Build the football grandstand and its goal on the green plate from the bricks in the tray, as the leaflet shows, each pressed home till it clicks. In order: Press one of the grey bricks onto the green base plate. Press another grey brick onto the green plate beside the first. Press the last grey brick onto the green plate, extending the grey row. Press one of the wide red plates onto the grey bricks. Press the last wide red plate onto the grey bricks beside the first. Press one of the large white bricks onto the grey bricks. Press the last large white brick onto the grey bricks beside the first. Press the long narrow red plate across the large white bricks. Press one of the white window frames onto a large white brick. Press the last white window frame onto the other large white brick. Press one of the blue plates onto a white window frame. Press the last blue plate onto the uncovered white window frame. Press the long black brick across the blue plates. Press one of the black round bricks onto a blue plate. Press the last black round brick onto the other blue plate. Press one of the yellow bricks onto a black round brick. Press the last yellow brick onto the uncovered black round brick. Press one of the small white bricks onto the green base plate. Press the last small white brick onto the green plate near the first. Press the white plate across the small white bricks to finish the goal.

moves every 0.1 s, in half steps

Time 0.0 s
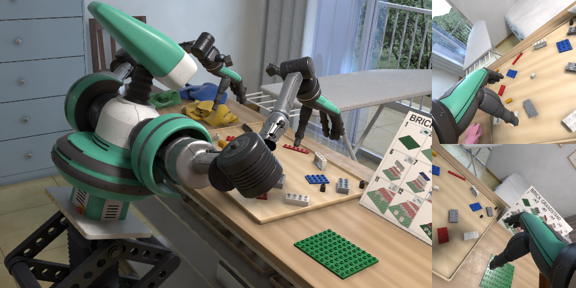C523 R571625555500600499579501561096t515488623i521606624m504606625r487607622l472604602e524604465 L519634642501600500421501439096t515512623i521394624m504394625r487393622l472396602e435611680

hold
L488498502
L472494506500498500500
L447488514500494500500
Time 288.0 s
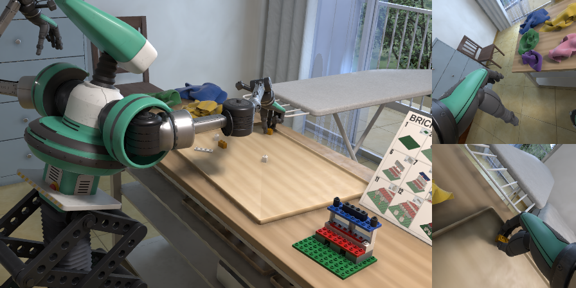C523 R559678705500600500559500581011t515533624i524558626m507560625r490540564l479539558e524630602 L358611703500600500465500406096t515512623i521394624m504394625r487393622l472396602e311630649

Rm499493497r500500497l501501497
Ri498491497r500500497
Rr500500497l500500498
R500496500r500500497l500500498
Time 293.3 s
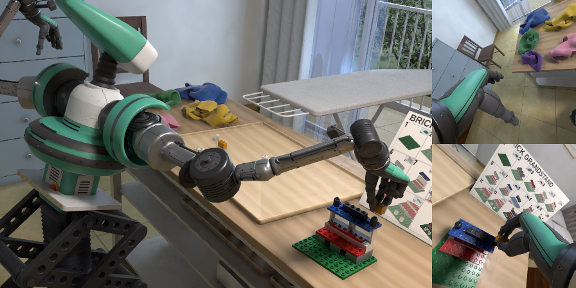C523 R604648512501600501581499558011t515533624i523558626m506559625r490543556l478542551e509630506 L358611703500600500465500406096t515512623i521394624m504394625r487393622l472396602e311630649

R501508491
hold
R500500500
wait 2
R502500499
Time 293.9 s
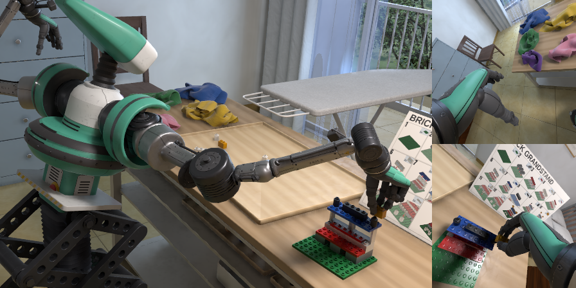C523 R604649511501600501582499558011t515533624i523558626m506559625r490543556l478542551e508630505 L358611703500600500465500406096t515512623i521394624m504394625r487393622l472396602e311630649

R504502500501500502500
R504504500
R502506499
R499508498
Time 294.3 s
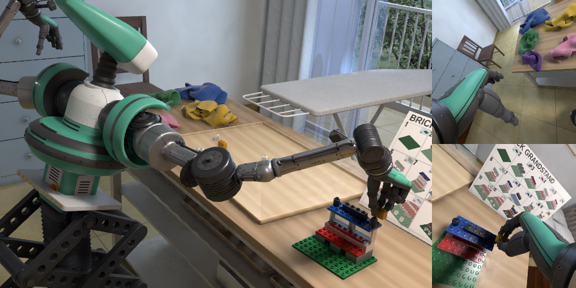C523 R605650511500600501582499558011t515533624i523558626m506559625r490543556l478542551e509630506 L358611703500600500465500406096t515512623i521394624m504394625r487393622l472396602e311630649

R498508501
R500508500
R500506500
R500504500
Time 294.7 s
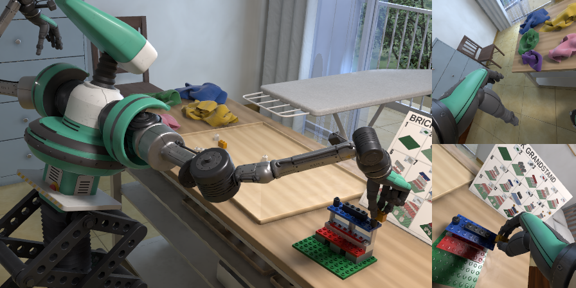C523 R605651511500600501582499558011t515533624i523558625m506559625r490543556l478542551e509630506 L358611703500600500465500406096t515512623i521394624m504394625r487393622l472396602e311630649

hold
hold
hold
R500504500500498500500
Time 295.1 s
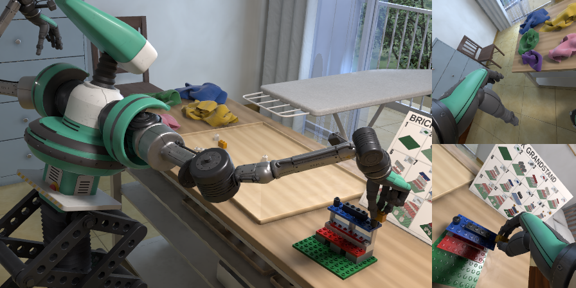C523 R604652511500600501582499558011t515533624i523558625m506559625r490543556l478542551e509630505 L358611703500600500465500406096t515512623i521394624m504394625r487393622l472396602e311630649

R500508500500496500500
R500510500
R500508500
R500508500
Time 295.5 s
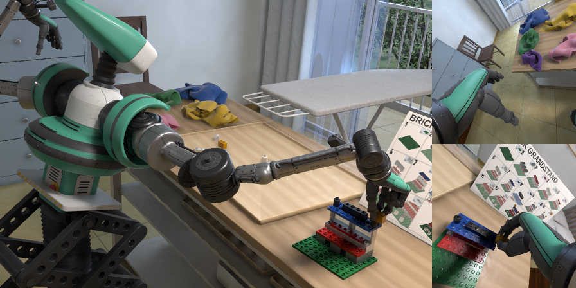C523 R604653511500600501581499559011t515533624i523558625m506559624r490543556l478542551e509630505 L358611703500600500465500406096t515512623i521394624m504394625r487393622l472396602e311630649

hold
R502504499
R502502499i499491497m499494498
hold
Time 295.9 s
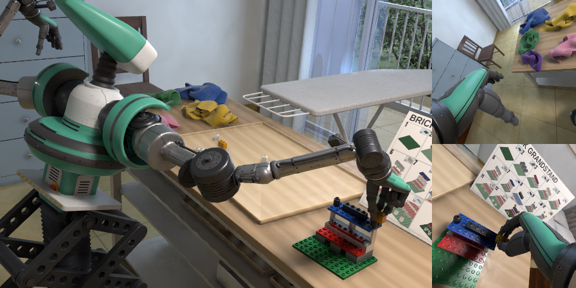C523 R605653511500600501581499559011t515533624i524558625m506559624r490543556l478542551e509630506 L358611703500600500465500406096t515512623i521394624m504394625r487393622l472396602e311630649

R500502500
hold
hold
R500500500
hold
hold
hold
R500500500
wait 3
Rt502516495
Rt501508498i499496499m500497499
R500502500t500499500i500501500m500501500
hold
Rt500499500i500502500m500502500
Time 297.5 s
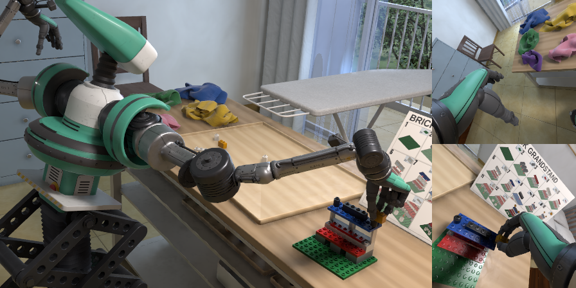C523 R604653511500600501581499559014t515531625i524560626m506561625r490543556l478542551e509630506 L358611703500600500465500406096t515512623i521394624m504394625r487393622l472396602e311630649

Rt500498500i500502500m500502500
Rt500497500i500503500m500503500
Rt500492500i500510500m500508500r500499502l500499501
Rt500494500r500498506l501498505
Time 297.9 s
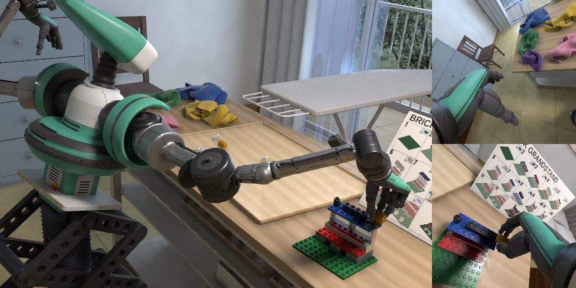C523 R604653511500600501581499559026t514526625i524566626m506567625r490542557l478541552e509630505 L358611703500600500465500406096t515512623i521394624m504394625r487393622l472396602e311630649

Rr500498504l500499504
Ri500502500r500497504l500499503
Rr500499505l501498503
hold
